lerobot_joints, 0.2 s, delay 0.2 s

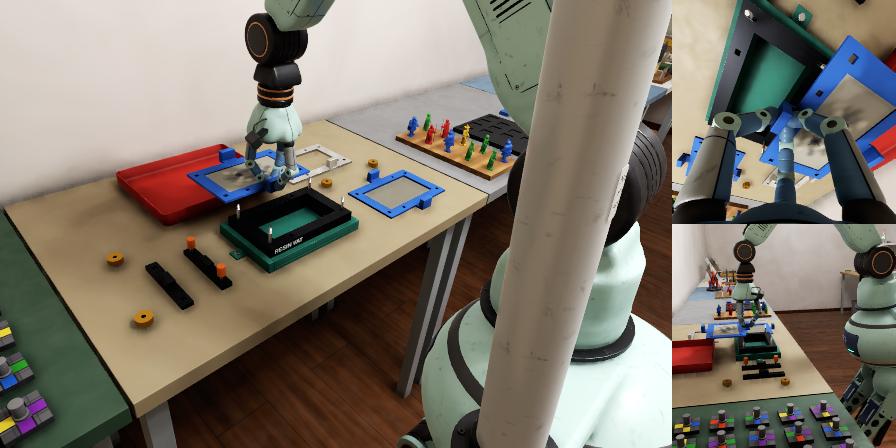R joints -2 25 108 0 38 2, 459 22 105, 1 1 -100, 100 1 1, 5, tips 0 -15 145, 5 7 143, -5 7 142. Torso joints 268. Base. Camera -133 478 509, 57 -61 -55, -69 -72 8
{"j1.pos": -2.4, "j2.pos": 25.4, "j3.pos": 107.8, "j4.pos": 0.1, "j5.pos": 37.8, "j6.pos": 1.6, "grip.pos": 4, "thumb_x.pos": 0.0, "thumb_y.pos": -14.8, "thumb_z.pos": 144.9, "index_x.pos": 5.4, "index_y.pos": 6.9, "index_z.pos": 142.6, "middle_x.pos": -5.1, "middle_y.pos": 7.0, "middle_z.pos": 142.2, "t1.pos": 267.9, "forward.pos": 0.0, "left.pos": 0.0, "turn_left.pos": 0.0}

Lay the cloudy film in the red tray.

{"j1.pos": -3.8, "j2.pos": 36.0, "j3.pos": 86.7, "j4.pos": -0.9, "j5.pos": 47.7, "j6.pos": 3.2, "grip.pos": 15, "thumb_x.pos": 0.0, "thumb_y.pos": 12.5, "thumb_z.pos": 127.0, "index_x.pos": -20.2, "index_y.pos": -11.0, "index_z.pos": 117.8, "middle_x.pos": 19.3, "middle_y.pos": -11.0, "middle_z.pos": 118.4, "t1.pos": 267.9, "forward.pos": 0.0, "left.pos": 0.0, "turn_left.pos": 0.0}
